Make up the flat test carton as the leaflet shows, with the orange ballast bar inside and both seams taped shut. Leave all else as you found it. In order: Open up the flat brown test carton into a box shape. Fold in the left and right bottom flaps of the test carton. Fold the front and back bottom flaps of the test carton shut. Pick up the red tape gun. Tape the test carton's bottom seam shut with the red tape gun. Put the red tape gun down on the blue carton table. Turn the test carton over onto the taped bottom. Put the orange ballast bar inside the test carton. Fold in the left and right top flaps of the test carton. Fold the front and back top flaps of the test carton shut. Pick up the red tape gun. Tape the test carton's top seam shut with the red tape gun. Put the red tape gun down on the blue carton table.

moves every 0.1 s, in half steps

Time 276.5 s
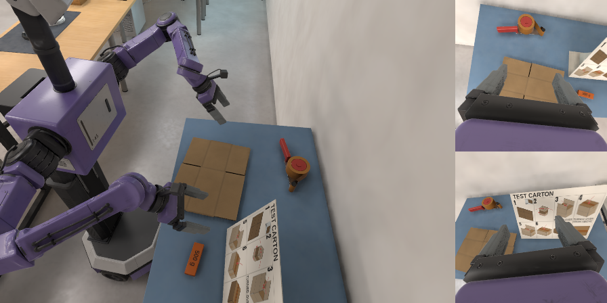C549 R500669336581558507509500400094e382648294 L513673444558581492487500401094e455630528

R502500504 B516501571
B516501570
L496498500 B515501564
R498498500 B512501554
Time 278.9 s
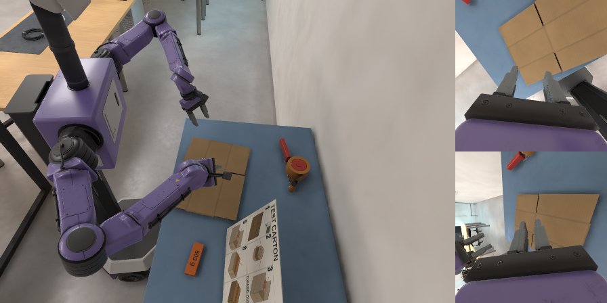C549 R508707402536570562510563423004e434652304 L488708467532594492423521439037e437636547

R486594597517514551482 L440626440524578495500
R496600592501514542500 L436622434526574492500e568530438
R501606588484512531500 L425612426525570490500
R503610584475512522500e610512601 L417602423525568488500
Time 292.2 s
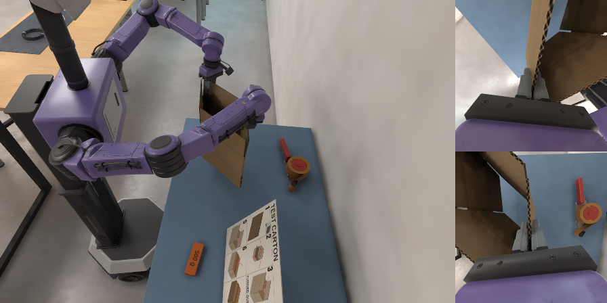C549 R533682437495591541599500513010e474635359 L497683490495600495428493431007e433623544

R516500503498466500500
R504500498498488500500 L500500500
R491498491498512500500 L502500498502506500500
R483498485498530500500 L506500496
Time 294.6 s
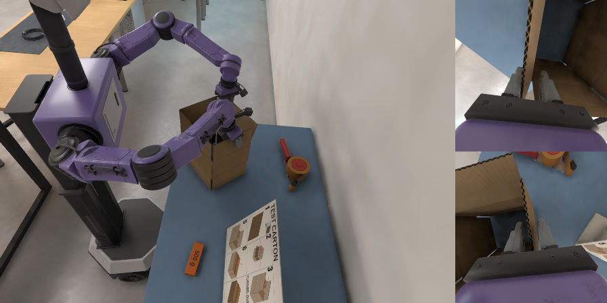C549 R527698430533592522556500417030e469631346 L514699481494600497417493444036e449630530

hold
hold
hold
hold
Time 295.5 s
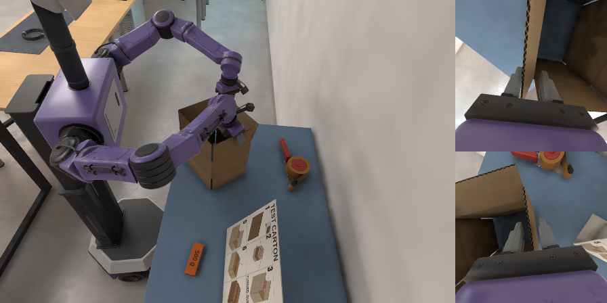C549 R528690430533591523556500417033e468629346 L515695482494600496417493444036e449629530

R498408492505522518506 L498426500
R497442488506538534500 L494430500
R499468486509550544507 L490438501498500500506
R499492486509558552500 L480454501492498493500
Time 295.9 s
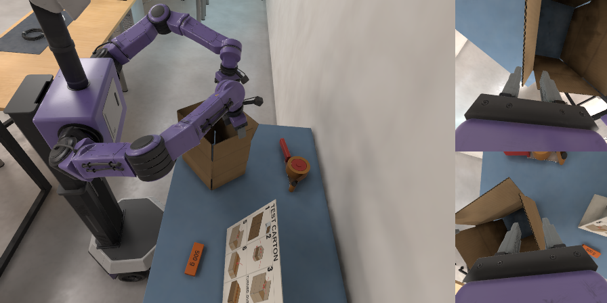C549 R527680428520596520535513407046e467624348 L513683482495600496417493444042e447624529

R499500484511562553506 L466470500483498487509
R497504484511562555500 L450484501475498480500
R497504486511562553506 L440494502471498478506
R497506488509562556500 L436500502468500476500
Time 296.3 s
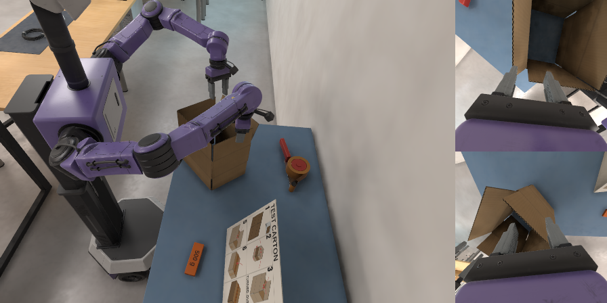C549 R527680425497597524493523403058e470627352 L505681482507598482417495444055e437625541

R499504488509562556506 L434502502468500476507
R501504486511564555500 L434502500468500474500
R501502486511564553506 L434502500468498476507
R501500488511562553500 L434500500466498476500
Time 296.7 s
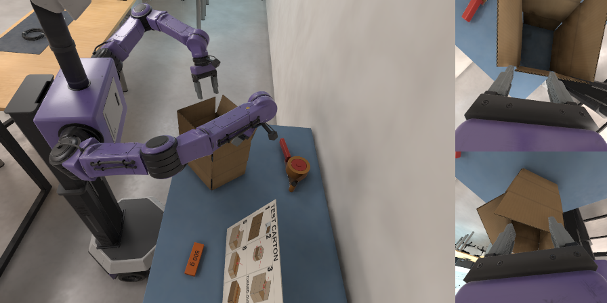C549 R527681424478592533456521413070e472632355 L496681482520592467417498444069e422634556

R501500488511562553506 L432500502466498476507
R503500490511562553500 L432500502468498476500
R503500490509560552500 L436500502470500476500
R504500492506542538500 L456500501479500483500
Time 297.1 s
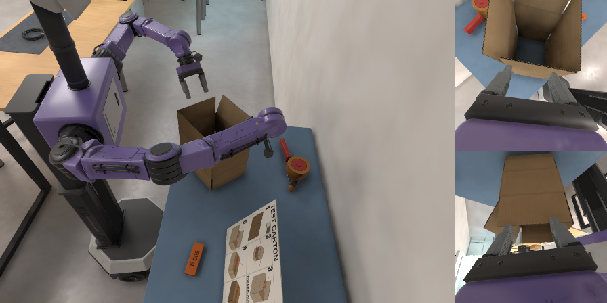C549 R528681422465579550421503439076e473637354 L483681482535579450417501444076e403646564

L476500499
hold
hold
hold
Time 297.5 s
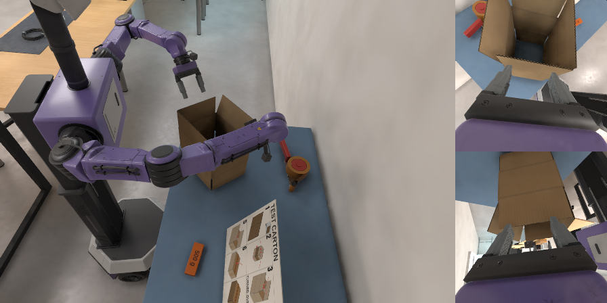C549 R528681421464577553417499444076e474639353 L482681482536577447417501444076e398650565

hold
R498500500
hold
R496528500508500504500 L498528494494500496500
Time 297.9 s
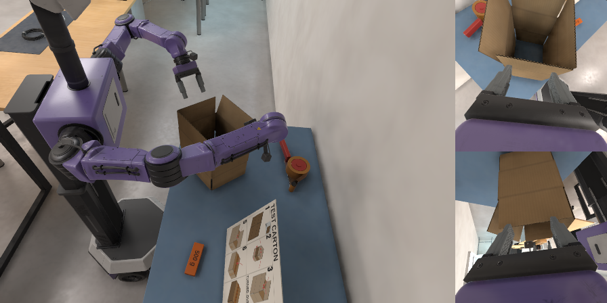C549 R528681421464577553417500444076e474639353 L481681482536577447417501444076e398650565

R490578501519502511500 L493576486481502489500
R480596507523502515500 L494594474477502487500
R475570522519502511500 L506566466481502489500
R472526534504502500500 L520528459494500496500
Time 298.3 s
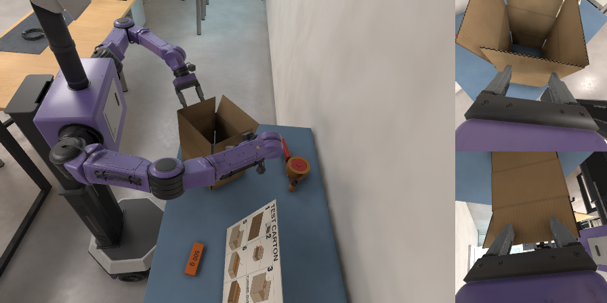C549 R525694423459568561417500444076e474647350 L482694478540568439417500445076e394654565

R468506540483500489500 L527506456510500505500
R466504540462500474500 L532504458523500513500
R462510538444500463500 L538510460529500518500
R458516535433500456500 L542518463531500520500
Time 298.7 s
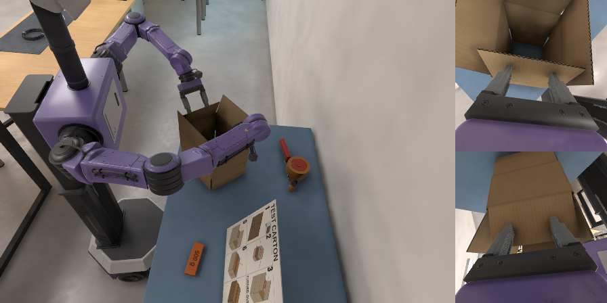C549 R519695430471585544417500445076e473642349 L487695471534578448417499445076e410646562

R456522531429500454500 L544526467531500520500
R463522524442498461500 L537524476527500516500
R477516515464498476500 L523518485
R490508507 L512508493
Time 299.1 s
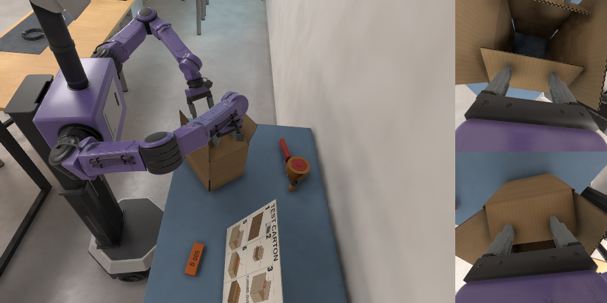C549 R514698433491598516417501444075e472630357 L492699467527587459417500445076e426637555

hold
hold
hold
R494516508490502497500 L507516490502500500500
R491532515479502491500 L511530479
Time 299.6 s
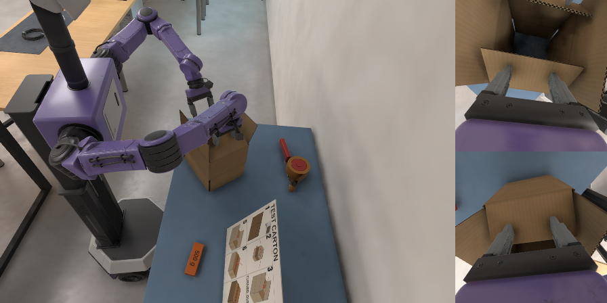C549 R514698434492599514417501445075e471629358 L493699467527588460417500445076e427637554

R487544519473502488500 L513540477
R491550519475502487500 L511542481502500500500
R493554512479500489500e503498548 L509546489504500502500e527512484
R496560506486500493500 L506554494510500505500e533508478
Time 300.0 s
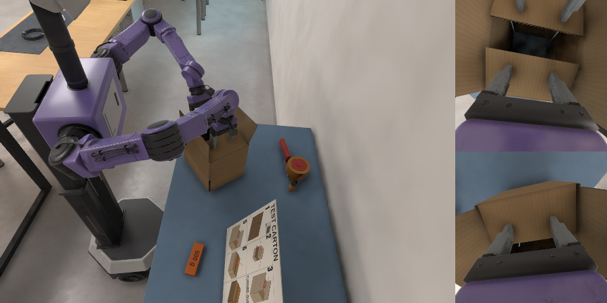C549 R512705436498600502416500446075e472628366 L494704464526588461417500445076e432638551

R504568498 L502566502523500513500e544504467
R511572489496500498500 L497574510533500522500e557490448
R519568479494500498500 L491574523544500527500e564478432
R524560470492500496500 L486566531550500531500e562476428
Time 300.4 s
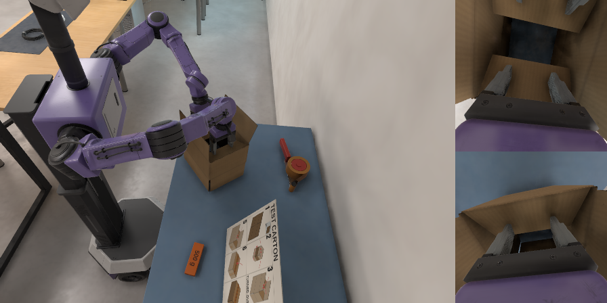C549 R512715436502600497416500446075e473632369 L494714464518594472416500445076e441637544

R526548466490500495500 L482550537546500529500e548478437
R524536468492500494500 L480534537538500524500
R519518477494500496500 L484516529525500515500
R511504487496498498500 L489504515512498507500
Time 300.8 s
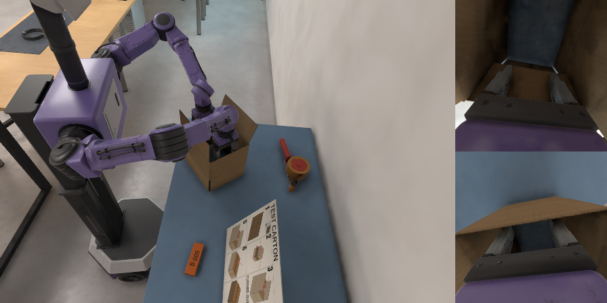C549 R516723431505600492416499446076e474634370 L491723470502600498416500446076e447633535

R514492501498492498500 L490492507504490502500
R521486517498480500500 L490488503502480500500
R534488536500466500500 L484488503500466500500
R541492554500452500500 L480492501500452500500
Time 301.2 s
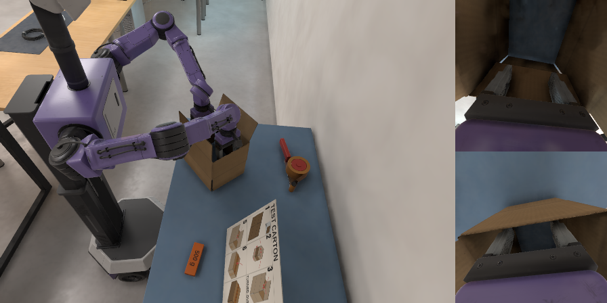C549 R519722433505599491422499438076e474635373 L490722471501600500422501438076e447632535

R548496565500444498500 L478496499500444502500
R549498573500440498500 L480498497500438502500
R547500577500438498500 L482500493500438500500
R541504576500442498500 L486504493500442500500
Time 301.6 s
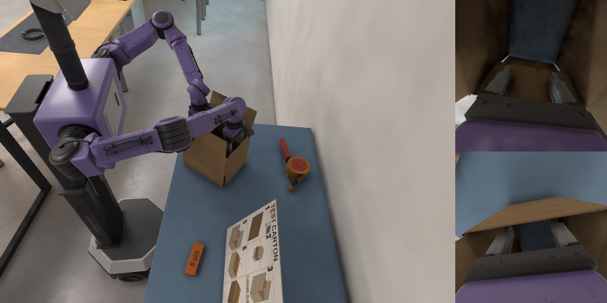C549 R527721445508599493447499415076e474641385 L486721470501600500447501415076e446632536

R532508560500454498500 L490510493500454500500
R523512543500468498500 L492516494500468502500
R513510521502482498500 L496514496500482502500
hold
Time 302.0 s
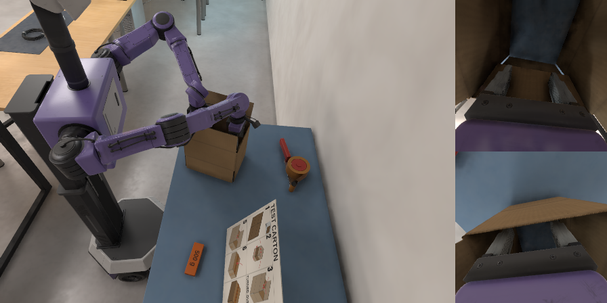C549 R530723453509599495466498406076e473647394 L485723470501600500466501406076e447633536

hold
hold
hold
R484478507500500504500 L518480493493500478500
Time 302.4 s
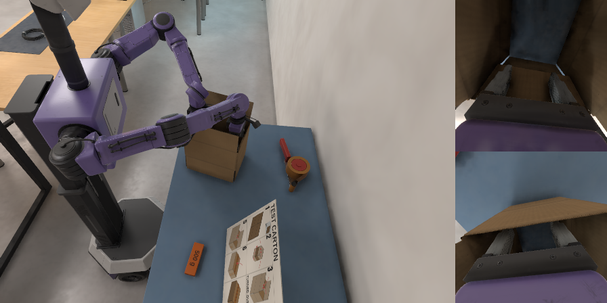C549 R531723454510599496468500405076e473647394 L485723469500600501468501405076e447634536

R465456512502500508500 L537454486483500457500
R457426515 L545424481478500439500
R459404513500500502500 L539402484476500437500
R476380507495500490500 L523384489483500451500
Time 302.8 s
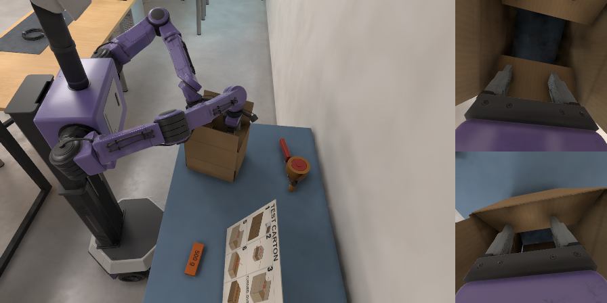C549 R525714456507600497468500405076e472640392 L492713467528596491468501405076e440631542

R492366502493500478500 L510372495
R506360494490500475500 L496366502498500492500
R507364486492500474491 L489366509500502504503
R492384472497500480500 L491380519497502510500
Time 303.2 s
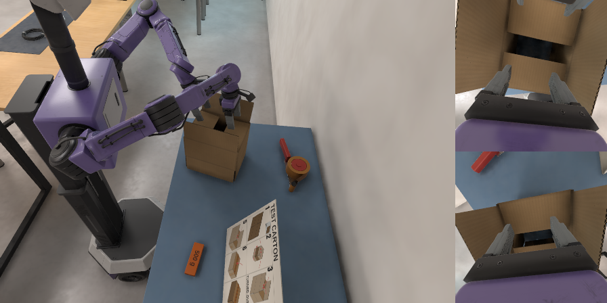C549 R524694456518598494468500405076e468626390 L492694467539591488469501405078e431625546

R472410462505500486476e474424431 L498402530491502515505
R443446445518500493500 L513436543483502519500
R418476431528500498478 L525462555475502522505
R395500420534498502500 L536484564471502524500
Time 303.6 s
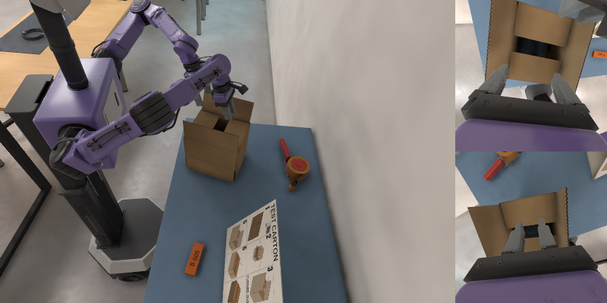C549 R519679449526596498468507405031e465614373 L492678473532593481468492406089e424625551

R382512413536498502478 L540494568469502524505
R376518411536498504500 L542500572469502524500
R381518415534498504500 L540500568469502522500
R412514441524498505500 L529500550479502515500
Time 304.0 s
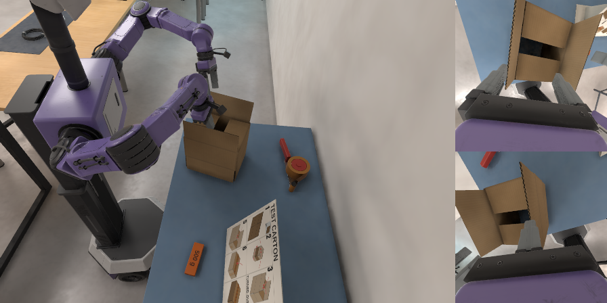C549 R498681432526594521469529409000e459615342 L500677486517591462470468410094e422632555

R452508469
hold
R496504500500500502500
hold
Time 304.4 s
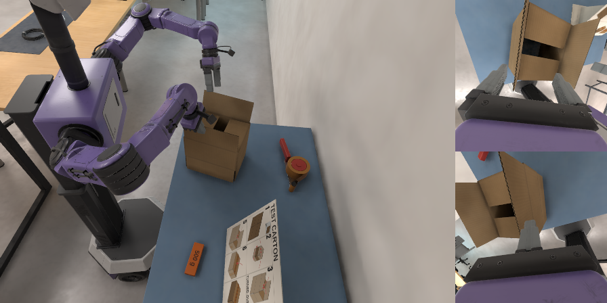C549 R492682429525593526470533411000e456617334 L502677489514590458470463412094e422633555

hold
hold
R500500498
hold
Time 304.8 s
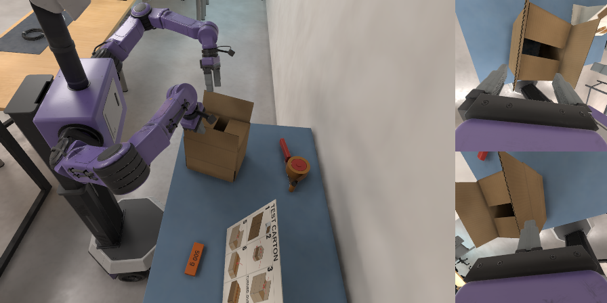C549 R492682428525593526470533411000e456617334 L502677489514590458470463412094e422633555

R502500498
hold
hold
hold
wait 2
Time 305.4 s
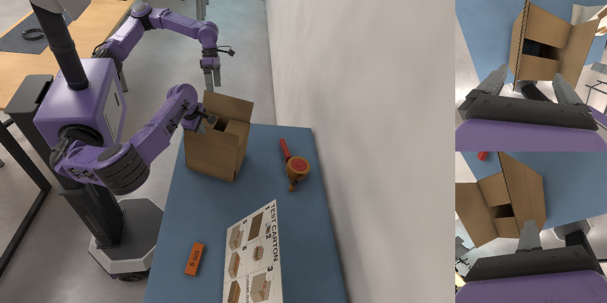C549 R492682428525593526469533411000e456617334 L502677489514590458470463412094e422633555

R504534506512500495500 L491532477494500504500
R507564514522500493500 L483560453488500505500
R510568527524498493500 L476564435488500503500
R514546539522498493500 L478544433492498496500
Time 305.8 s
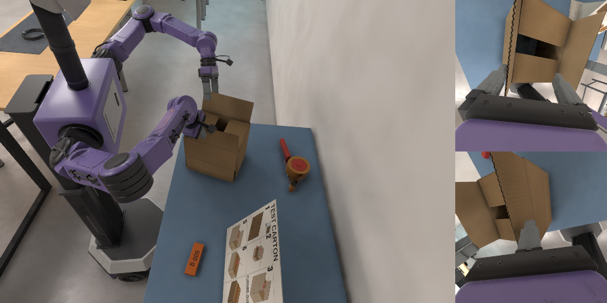C549 R493691431528589536471543415000e457622332 L499685482512588453471458414094e423636555

R517524551518500493500 L478522439494498494500
R518512557516500493500 L479514447496496492500
R518514559514500495500 L481512451498496492500
R520520557514500495500 L483518455500496492500
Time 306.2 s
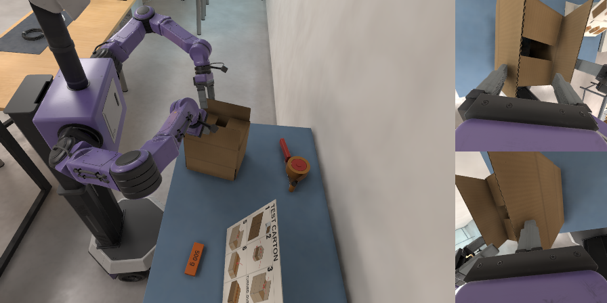C549 R496693440531585543472551419000e462625336 L496688473517586453471459414094e424636555

R519532551516500495500 L488526461502498492500
R517540545516500495500 L490532465506498492500
R514546535514500495500 L490540471511498487500
R512548525510500497500 L492548474519496485500
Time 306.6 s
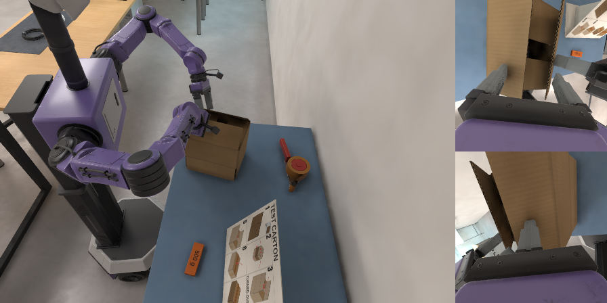C549 R498698447533580551474559424000e466629340 L494693467524587457469465411093e426635554

R509546515508500498500 L495554480525496482500
R504542508 L497556484531496480500
R504536502 L497556488535498480500
R504528500 L500554492535500482500
